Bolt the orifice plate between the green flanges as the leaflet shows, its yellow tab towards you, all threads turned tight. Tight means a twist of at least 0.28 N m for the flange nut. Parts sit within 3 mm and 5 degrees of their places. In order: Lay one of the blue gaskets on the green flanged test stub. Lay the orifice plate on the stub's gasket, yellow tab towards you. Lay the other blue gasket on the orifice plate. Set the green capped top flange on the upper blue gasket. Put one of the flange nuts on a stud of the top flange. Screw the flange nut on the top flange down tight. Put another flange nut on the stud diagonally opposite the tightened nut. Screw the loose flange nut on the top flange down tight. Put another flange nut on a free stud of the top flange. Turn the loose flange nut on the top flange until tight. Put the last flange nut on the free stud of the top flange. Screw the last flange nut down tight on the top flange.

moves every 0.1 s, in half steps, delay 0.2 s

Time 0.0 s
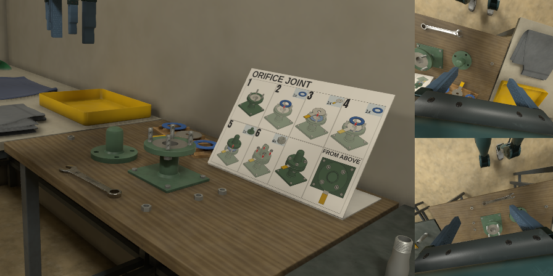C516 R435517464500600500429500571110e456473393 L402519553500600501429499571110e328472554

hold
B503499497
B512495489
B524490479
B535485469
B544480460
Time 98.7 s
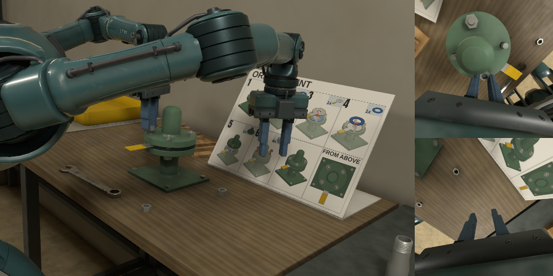C516 R537569468500600500597500523034e505509400 L468571513500600499439499421018e422514572

L502500502500506500509
L498500498500424500500e497484497
L497500495500390500500
L495500493500384502500
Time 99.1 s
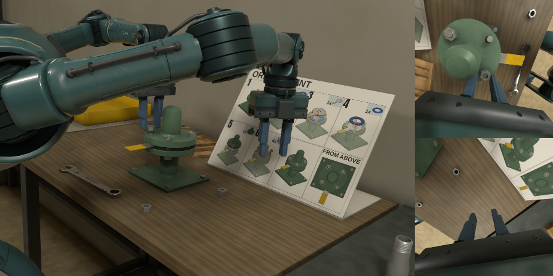C516 R538569469500600500597500523034e505509400 L468571513500600499434500425027e422515572

L497500493500384502500e499480496
L499500494500384500500
L501498494500384500500
L503500495500382502500e502478490
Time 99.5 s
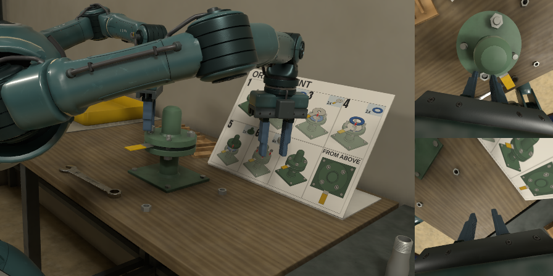C516 R538569469500600500597500523034e505509400 L468571512500600500517500401027e422511571

L505500495500382502500
L503500495500398500488
L500500500500484500500
L497500503500572500500
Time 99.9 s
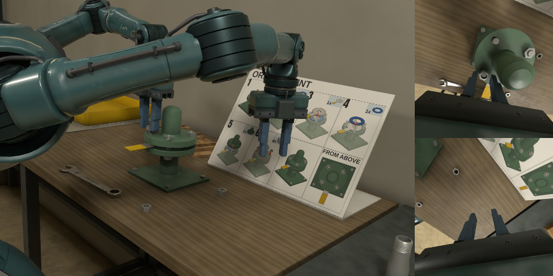C516 R537569468500600500597500523034e505509400 L469571511500600500585500448025e422507569

L499500504500610498500e496516509
L499500506500616498500
L501500506500616498500
L501500506500618498500
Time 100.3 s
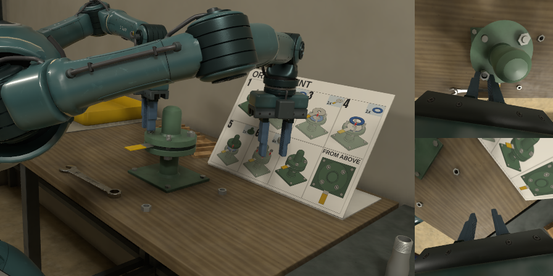C516 R537569468500600500597500523034e505509400 L468571511500600500532500405018e422510571

L503500507500618498500e499514506
L505500507500618500500
L505500505500618500500
L505500505500600498510
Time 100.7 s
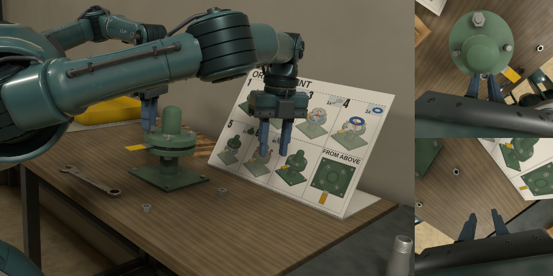C516 R537569468500600500597500523034e505509400 L468571513500600500446500416018e422514572

L502500502500518498509
L497500497500430500500e497484497
L495500495498390502500
L497500493498382500500
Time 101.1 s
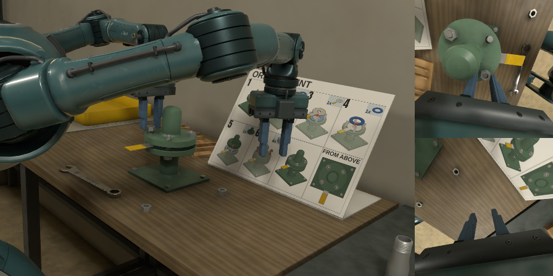C516 R537569469500600500597500523034e505509400 L468571513500600500433500425027e422515572

L499500494500382500500
L499500494500384502500e502476490
L501500494500382502500
L503500495500382502500
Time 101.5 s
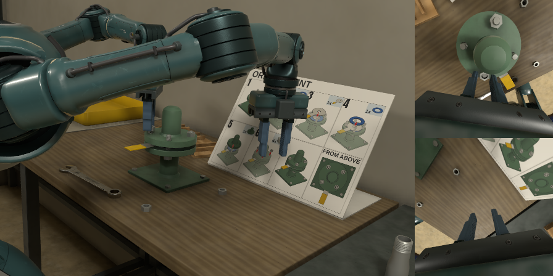C516 R538569469500600500597500523034e505509400 L468571512500600500517500401027e422511571

L503500495500382502500
L503500497500400500488e500480492
L502500500500484498500
L498500502500570500500
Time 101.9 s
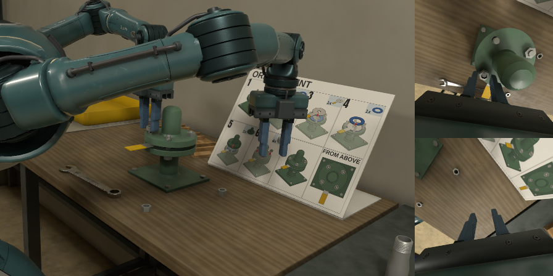C516 R538569469500600500597500523034e505509400 L469571511500600500585500448022e422507569

L497500503500610500500
L497500505500618498500e496518509
L499500506500616498500
L501500506500618500500
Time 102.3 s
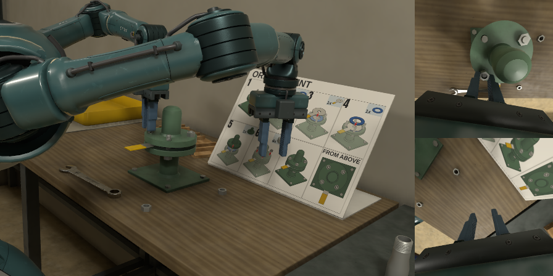C516 R537569469500600500597500523034e505509400 L468571512500600500532500405018e422510571

L501500506500618500500
L503500507500618498500e499514504
L503500507500616498500
L505500505500608498500
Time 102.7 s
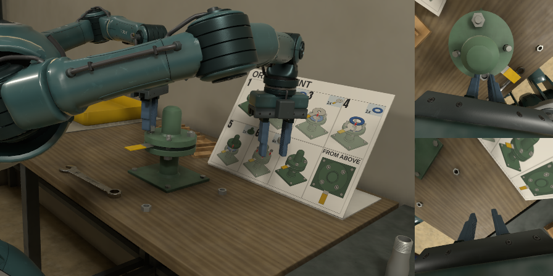C516 R538569468500600500597500523034e505509400 L468571513500600499445499416018e422514572

L503500505500568500500
L502500502500522500500
hold
hold
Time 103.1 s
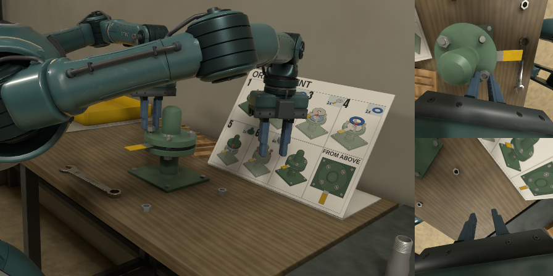C516 R537569468500600500597500523034e505509400 L469571513500600499411499455018e422517573

L498500502502450500509
L496500499502400500500e497480497
L497500495500382500500
L497500493500382500500
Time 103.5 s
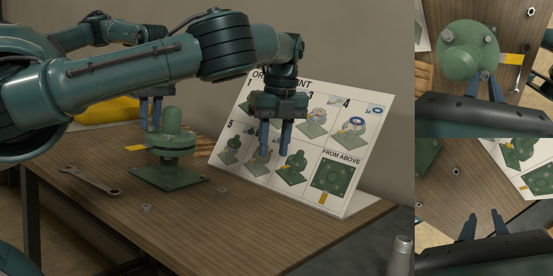C516 R538569469500600500597500523034e505509400 L468571513500600500433500426027e422515573

L499500494500382502500e499480494
L501500494498382500500
L501500494500382500500
L501500494500382502500e502478490
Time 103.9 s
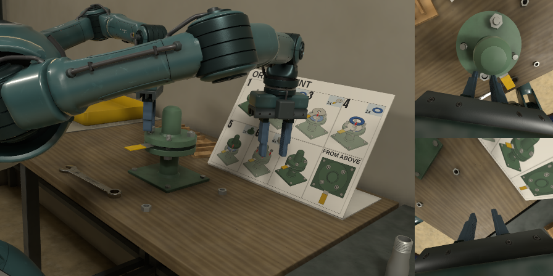C516 R538569468500600500597500523034e505509400 L468571512500600499517499401027e422511571

L503500495500384502500
L503500497500400500488
L500500500500482500500
L498500502500570500500
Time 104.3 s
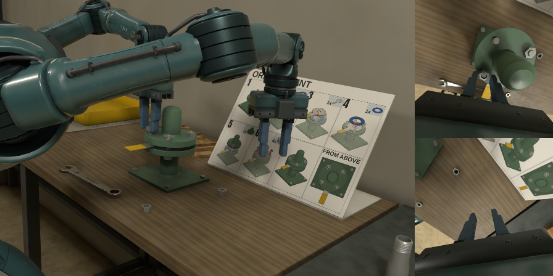C516 R538569468500600500597500523034e505509400 L469571511500600500585500448021e422507569

L497500503500610500500e498516508
L497500505500618498500
L499500506500618498500
L501500506500618500500
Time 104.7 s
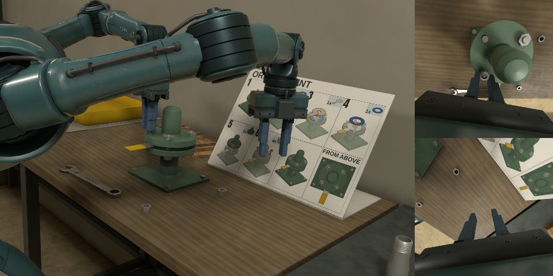C516 R537569468500600500597500523034e505509400 L468571512500600500532500405018e422510571

L501500506500616500500e499514506
L503500507500616498500
L505500507500618498500
L505500505500600498509
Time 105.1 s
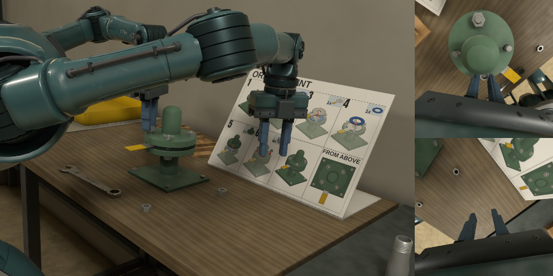C516 R538569468500600500597500523034e505509400 L468571513500600500446500416018e422515572

L502500502500518500500e498498502
L496500499500430500500
L497500495500390500500
L497500493500384502500
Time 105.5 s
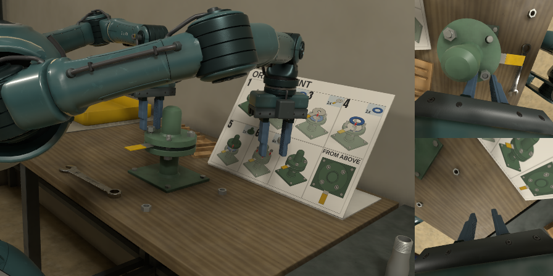C516 R538569469500600500597500523034e505509400 L468571513500600499434500425027e422515573

L499500494500384502500e499478494
L499500494500382500500
L499500494500382500500
L503500495500384502500
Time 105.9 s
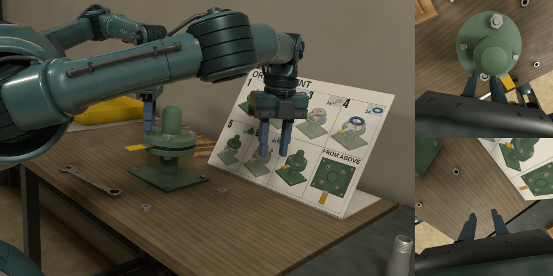C516 R537569468500600500597500523034e505509400 L468571512500600500517500401027e422511571

L505500495500382502500e502476490
L503500495500398500488
L500498500500482500500
L497500503500572500500
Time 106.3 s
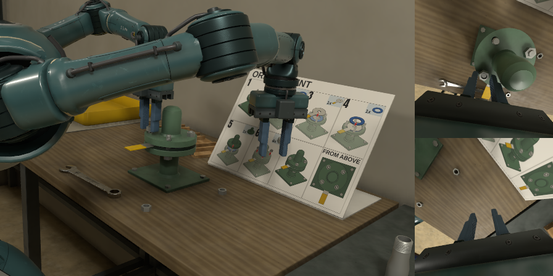C516 R538569468500600500597500523034e505509400 L469571511500600500585500448026e422507569

L499500506500610498500
L499500506500618498500e496516507
L501500506500620498500
L503500507500618498500
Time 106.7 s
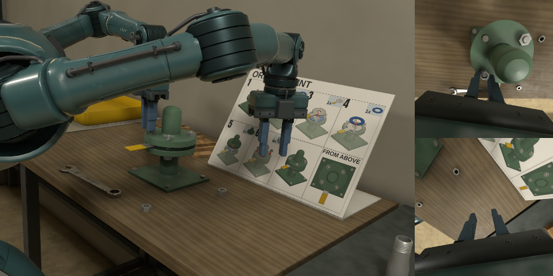C516 R537569468500600500597500523034e505509400 L468571511500600500533500406018e422510571

L503500507500618498500
L505500507500618498500e499514506
L505500505500618498500
L505500505500600498510
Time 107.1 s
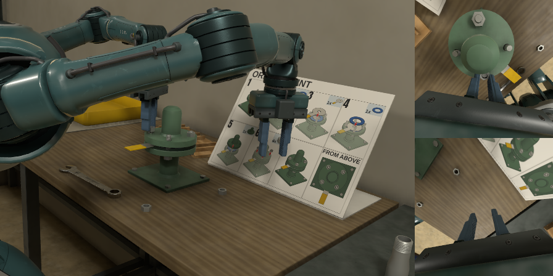C516 R537569469500600500597500523034e505509400 L468571513500600500445500416018e422514572

L502500500500516500509
L498500498500428500500
L497500495500392500500e497480497
L497500493498384500500
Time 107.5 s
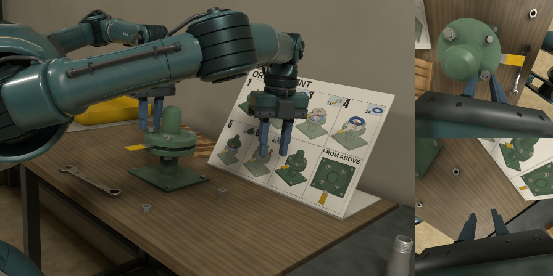C516 R538569468500600500597500523034e505509400 L468571513500600500434500425027e422516572

L497502493500382500500
L499502494500382502500e499480494
L501500494500382502500
L503498495500384500500
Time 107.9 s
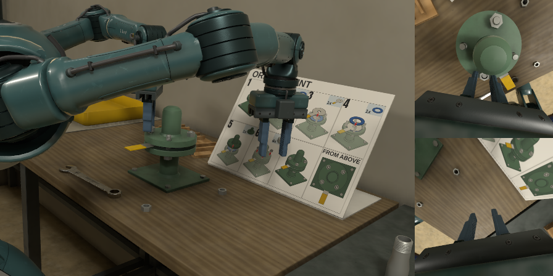C516 R537569469500600500597500523034e505509400 L468572512500600500517500402027e422511571

L503500495500384500500
L503500497498398502488e500480492
L502500500500480500500
L497500503500572498500
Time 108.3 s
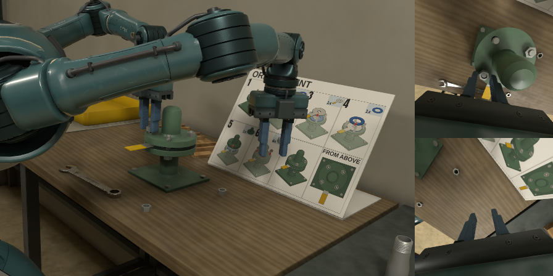C516 R538569469500600500597500523034e505509400 L469571511500600499585500448025e422507569

L497500503500612500500
L497500505500618500500
L499500506500616498500e496516507
L501500506500618498500
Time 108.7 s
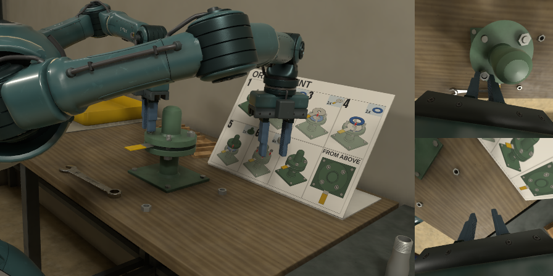C516 R538569469500600500597500523034e505509400 L468571512500600499532500405018e422511571

L501500506500618498500
L503500507500618498500
L503500507500616498500e499514504
L505500505500608498500
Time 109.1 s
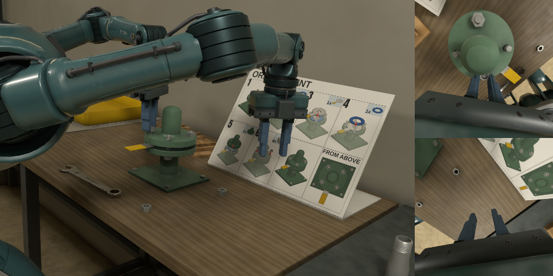C516 R538569468500600500597500523034e505509400 L468571513500600499446499416018e422515573

L503500505502568500500
hold
hold
L502500502500500498500
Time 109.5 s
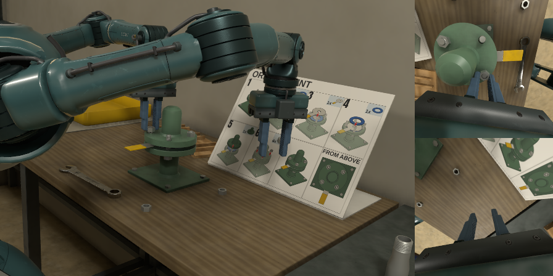C516 R537569468500600500597500523034e505509400 L469571513500600499411499455018e423517573

hold
hold
L498500502502448500509
L496500499500398500500e494482499
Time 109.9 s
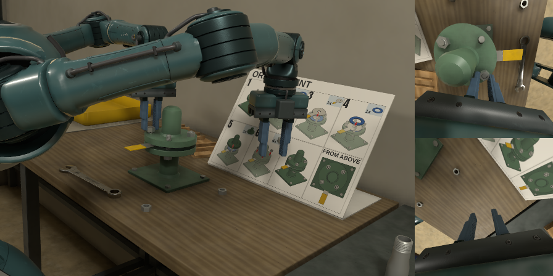C516 R537569468500600500597500523034e505509400 L469571513500600499411500455018e422517573

L497500495500384502500
L497500493500384502500
L499500494500382500500e499480494
L499500494500382500500
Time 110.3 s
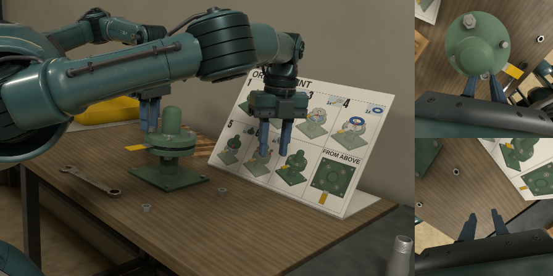C516 R537569469500600500597500523034e505509400 L468572512500600499473499404027e422514572

L501500494500384502500
L503500495500384502500e502478490
L503500495500382500500
L503500497500400500488
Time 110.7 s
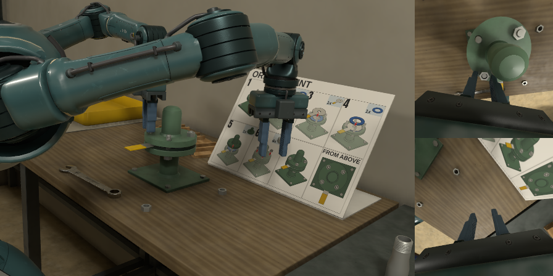C516 R538569469500600500597500523034e505509400 L468572511500600500558500419027e422509570

L500500500500484500500
L498500502500570500500
L497500503500608500500e498516508
L499500506500616500500
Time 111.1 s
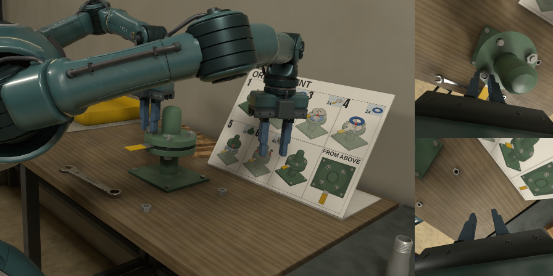C516 R537569469500600500597500523034e505509400 L468571511500600500570500428018e422509570

L499500506500618498500
L501500506500618498500e498516508
L503500507500616500500
L503500507500618498500
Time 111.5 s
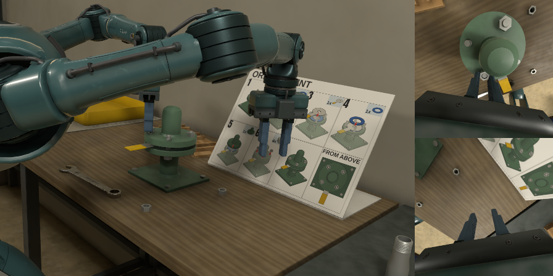C516 R538569469500600500597500523034e505509400 L468572512500600500488500401018e422513572

L505500507500618498500
L505500505500600500510e499510504
L502500502500516500509
L498500500500430500500
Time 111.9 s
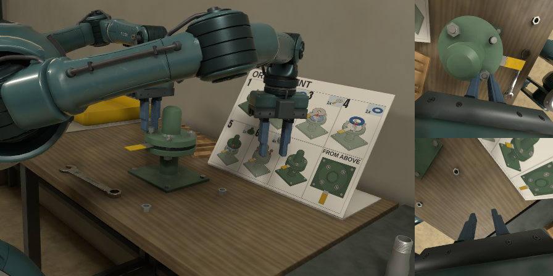C516 R537569468500600500597500523034e505509400 L468572513500600499418499443020e422517573

L495500495500390500500
L497500493500384500500e499480494
L499500494500384502500
L499500494500382502500
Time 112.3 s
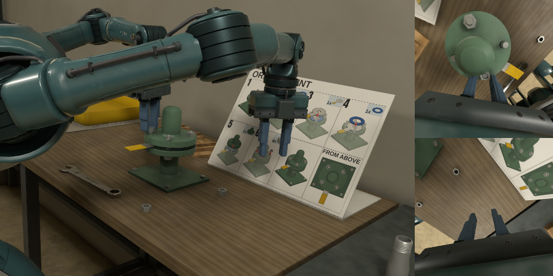C516 R537569469500600500597500523034e505509400 L468572512500600500472500404027e422514572

L501500494500382502500
L503500495500382500500e500476492
L503500495500384500500
L503500495500398500488
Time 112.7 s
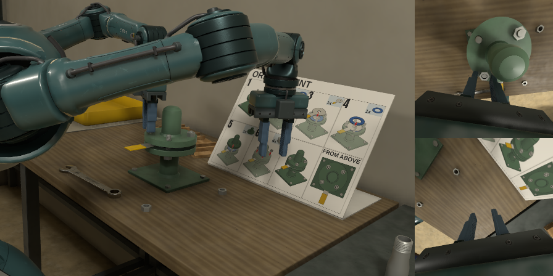C516 R538569469500600500597500523034e505509400 L468572511500600500558500418027e422510570

L500500500500482500500
L497500503500570500500
L497500503500610500500e498516508
L499500506500618500500
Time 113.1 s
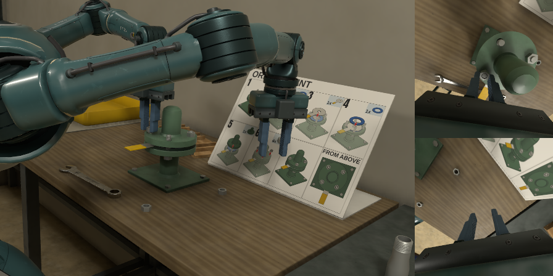C516 R537569469500600500597500523034e505509400 L468572511500600500570500429018e422509570

L499500506500618498500
L501500506500618498500e496516509
L503500507500618498500
L503500507500616498500
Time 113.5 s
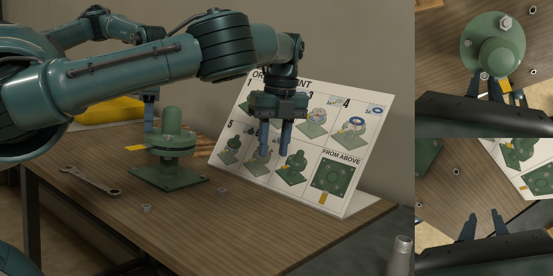C516 R537569469500600500597500523034e505509400 L468572512500600500487500401018e422513572

L505500505500616498500
L505500505500600500510e502510502
L502500502500518500509
L497500497500430500500
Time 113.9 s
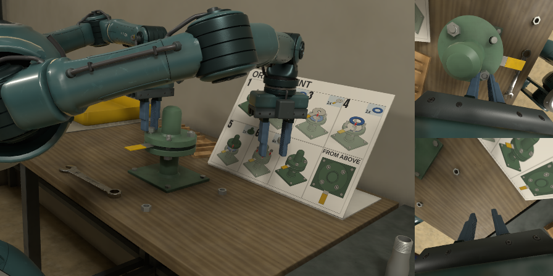C516 R537569468500600500597500523034e505509400 L469572513500600499418499443022e422517573

L495500495500390500500
L497500493500382500500e499480494
L499500494500382502500
L501500494500384502500
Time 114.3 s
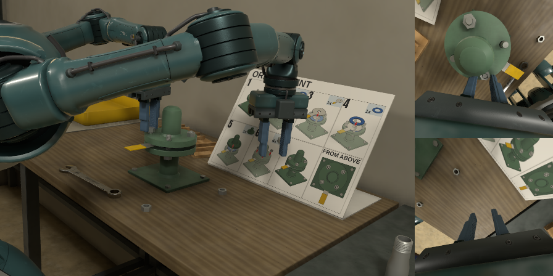C516 R537569469500600500597500523034e505509400 L468572512500600500473500404027e422514572

L501500494500382500500e502480492
L501500494500382500500
L503500495500384502500
L505500497500400500488e500480492
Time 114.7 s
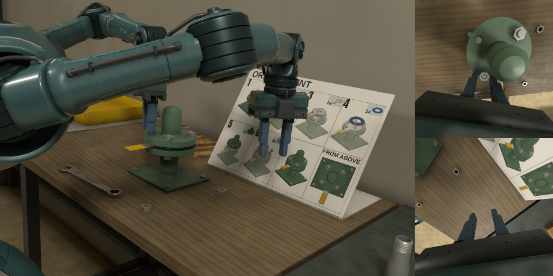C516 R537569468500600500597500523034e505509400 L468572511500600500559500419027e422510571

L500500500500482500500
L496500501500572500500
L497500503500610500500
L499500506500616498500e496516509
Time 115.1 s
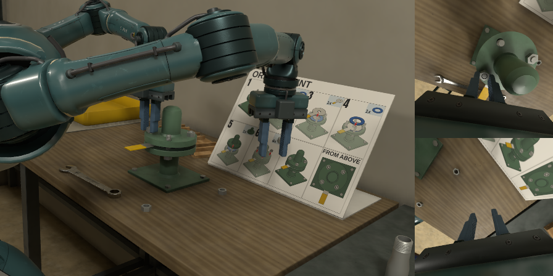C516 R537569469500600500597500523034e505509400 L468572511500600500570500428018e422509570

L499500506500616498500
L501500506500618500500
L501500506500618500500
L503500507500616498500e499514504
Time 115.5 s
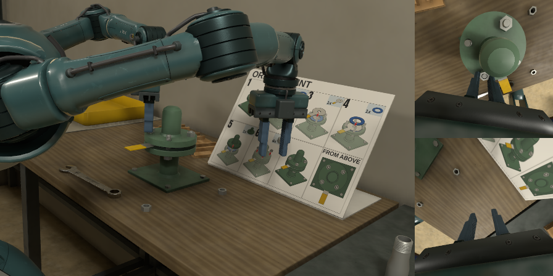C516 R537569469500600500597500523034e505509400 L468572512500600500487500401018e422513572

L505500507500616498500
L505500505500608498500
L503500505500568498500
L502500502500524500500
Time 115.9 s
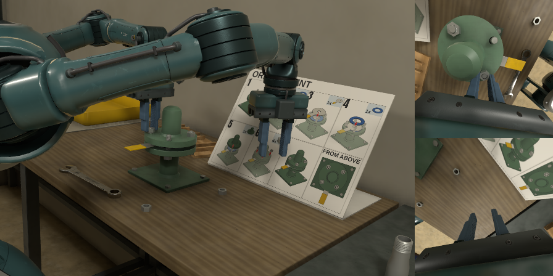C516 R537569468500600500597500523034e505509400 L468572513500600499416500445018e423517573

hold
hold
L500500500500448500509
L496500499500398500500e495478497
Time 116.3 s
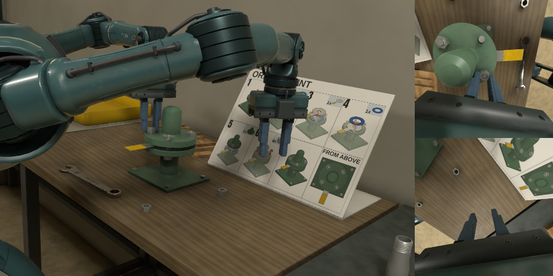C516 R537569468500600500597500523034e505509400 L469572513500600499411499455018e423518573

L497500497500384500500
L497498493500384502500
L499500494500382502500
L499500494500382502500
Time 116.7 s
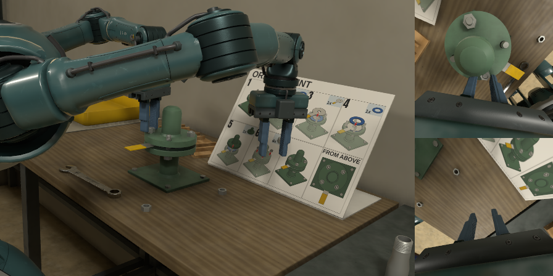C516 R537569469500600500597500523034e505509400 L468572512500600499472499404027e422514572

L499500494500384502500e500476492
L503500495500384500500
L505500495500382500500
L503500497500398502488
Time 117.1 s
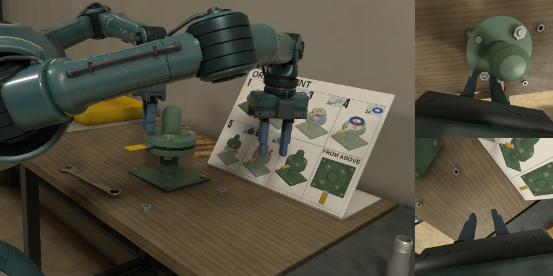C516 R537569468500600500597500523034e505509400 L468572511500600500558500418027e422510570

L500500500500482500500
L498500502500570498500e497508505
L497500503500612500500
L497500505500618500500
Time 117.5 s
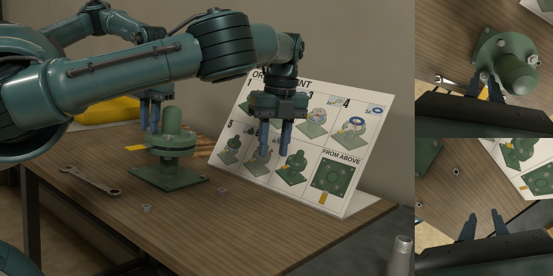C516 R537569469500600500597500523034e505509400 L468572511500600500570500429019e422509570

L499500506500616498500
L501500506500616498500e499514506
L501500506500618498500
L503500507500616498500
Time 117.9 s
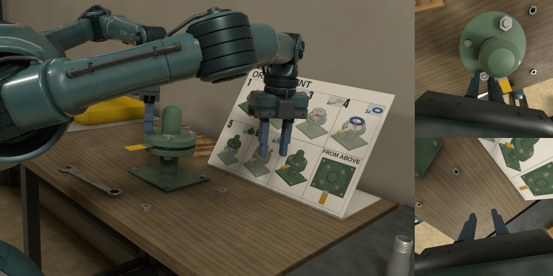C516 R537569469500600500597500523034e505509400 L468572512500600500488500401018e422513572

L503500507500618500500
L503500505500600500510e499510504
L502500502500518500509
L498500498500430500500
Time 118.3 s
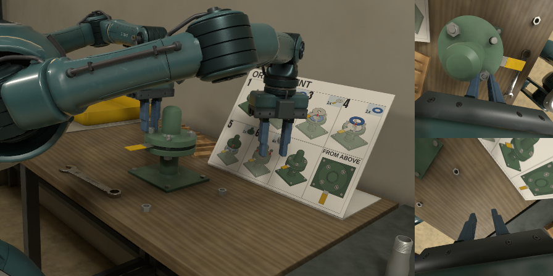C516 R538569468500600500597500523034e505509400 L469572513500600499418499443024e422517573

L497500495500390500500
L497500493500382500500e499482496
L497500493500382502500
L499500494500384502500
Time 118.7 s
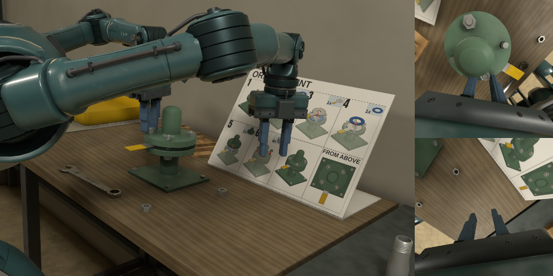C516 R537569469500600500597500523034e505509400 L468572512500600500473500404027e422514572

L501500494500384500500e500476492
L503500495500384500500
L503500495500382502500
L505500497498398502488
